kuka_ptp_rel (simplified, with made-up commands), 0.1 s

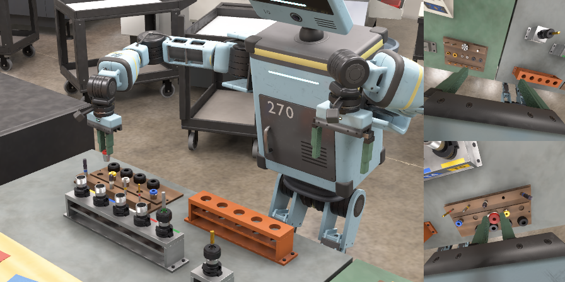R joints 109 78 -106 99 90 -82 20, 406 -494 157, -1 -1 -100, 1 -100 1, 24. L joints 130 55 -96 90 -73 108 -143, 457 357 401, 0 0 -100, 0 -100 0, 110. Torso joints 504. Base. Camera 1644 998 1021, -70 -59 -40, -65 76 0

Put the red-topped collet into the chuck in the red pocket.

R: PTP_REL {A1 -0.44, A2 -2.82, A3 0.89, A4 0.15, A5 0.36, A6 -0.30, A7 2.93}
R: GRIP(0.3)
